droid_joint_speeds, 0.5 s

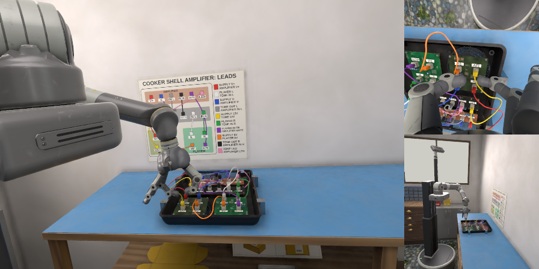R joints -71 93 -64 125 -53 -74 31, 459 22 83, 5 -13 -99, -37 92 -14, 21, tips 0 -23 157, 30 124 158, 0 21 160, -30 125 157. Torso joints 990. Base. Camera -128 -424 437, 85 50 -19, 49 -87 -8

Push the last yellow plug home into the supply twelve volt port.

[-0.61, 0.04, -0.13, 0.10, -0.95, 0.68, 0.75, 0.86, 0.000, 0.000, 0.000, 0.000, -0.003, 0.001, 0.000, 0.000, 0.000, 0.000, 0.000, 0.000, -0.003, 0.000, 0.000, 0.000]
